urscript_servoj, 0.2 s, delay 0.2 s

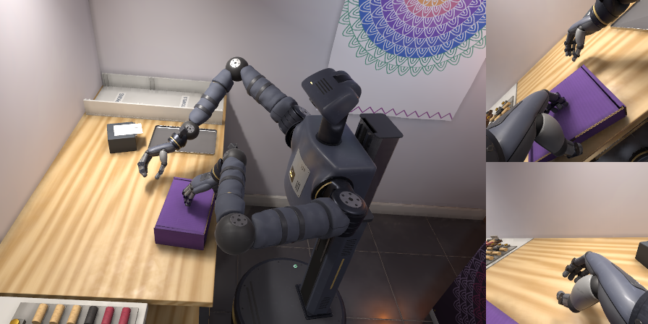R joints 120 54 -147 109 158 15 2, 599 -195 932, 24 70 -67, 97 -19 15, 29, tips 15 25 124, 21 69 125, 4 70 125, -12 70 121, -28 72 109. L joints 99 18 -94 121 62 -83 91, 421 -39 944, -6 1 -100, -96 28 6, 78, tips 15 -1 125, 21 -94 125, 3 -95 125, -13 -93 122, -27 -95 107. Torso joints 626. Base. Camera 523 846 1834, -19 -76 -62, -98 17 9
servoj([2.0954, 0.9359, -2.5681, 1.9052, 2.7494, 0.2595, 0.0374]) # right
rq_move(177) # right
set_thumb([0.015, 0.025, 0.124]) # right
set_index([0.021, 0.069, 0.125]) # right
set_middle([0.004, 0.070, 0.125]) # right
set_ring([-0.012, 0.070, 0.121]) # right
set_little([-0.028, 0.072, 0.109]) # right
servoj([1.7251, 0.3109, -1.6480, 2.1195, 1.0896, -1.4539, 1.5828]) # left
rq_move(47) # left
set_thumb([0.015, -0.001, 0.125]) # left
set_index([0.021, -0.094, 0.125]) # left
set_middle([0.003, -0.095, 0.125]) # left
set_ring([-0.013, -0.093, 0.122]) # left
set_little([-0.027, -0.095, 0.107]) # left
set_torso([0.626])
set_base([0.000, 0.000, 0.0000])

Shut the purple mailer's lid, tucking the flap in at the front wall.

servoj([2.1686, 1.1780, -2.5664, 1.9166, 2.8446, 0.2393, -0.4504]) # right
rq_move(175) # right
set_thumb([0.015, 0.024, 0.124]) # right
set_index([0.021, 0.070, 0.126]) # right
set_middle([0.004, 0.069, 0.125]) # right
servoj([1.7189, 0.3099, -1.6521, 2.1123, 1.0951, -1.4473, 1.5740]) # left
rq_move(48) # left
set_thumb([0.015, 0.000, 0.125]) # left
set_index([0.021, -0.093, 0.126]) # left
set_middle([0.004, -0.093, 0.125]) # left
set_ring([-0.013, -0.094, 0.122]) # left
set_base([0.000, 0.000, -0.0003])
